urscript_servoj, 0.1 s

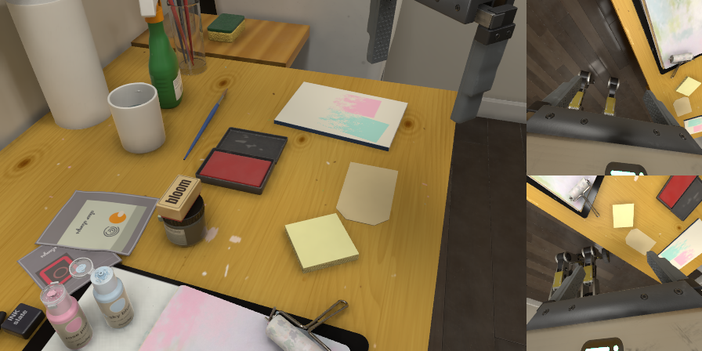R joints 10 104 11 121 -67 100 -147, 303 -371 263, 0 0 -100, 0 -100 0, 110. L joints 108 2 -91 83 -72 92 -99, 398 -69 237, 0 0 -100, 0 -100 0, 110. Torso joints 334. Camera 587 -96 473, -30 -68 -66, -90 43 -3
servoj([0.1710, 1.8092, 0.1871, 2.1131, -1.1768, 1.7471, -2.5622]) # right
rq_move(0) # right
servoj([1.8898, 0.0339, -1.5918, 1.4436, -1.2538, 1.6010, -1.7304]) # left
rq_move(0) # left
set_torso([0.334])

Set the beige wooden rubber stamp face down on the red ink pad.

servoj([0.1722, 1.8054, 0.1835, 2.1023, -1.1840, 1.7472, -2.5648]) # right
